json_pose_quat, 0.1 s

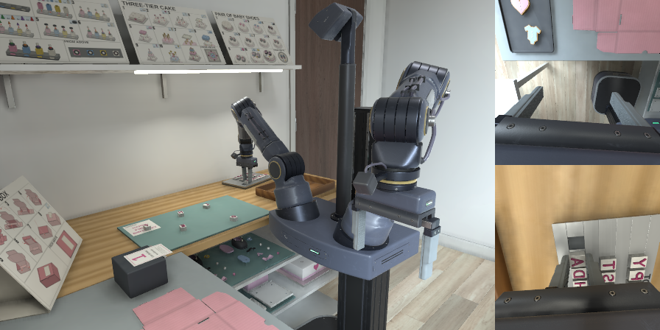R -90 -685 838, 0 0 -100, 24 -97 0, 25. L 421 463 1052, 0 0 -100, 0 -100 0, 110. Base. Camera 902 755 1339, -55 -80 -23, -82 58 -4
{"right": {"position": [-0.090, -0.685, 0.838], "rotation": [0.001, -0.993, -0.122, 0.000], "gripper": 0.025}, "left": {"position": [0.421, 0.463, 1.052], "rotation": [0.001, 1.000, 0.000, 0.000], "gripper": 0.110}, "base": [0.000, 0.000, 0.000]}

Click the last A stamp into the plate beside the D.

{"right": {"position": [-0.090, -0.686, 0.833], "rotation": [0.001, -0.992, -0.122, 0.000], "gripper": 0.000}, "left": {"rotation": [0.001, 1.000, 0.000, -0.001]}}
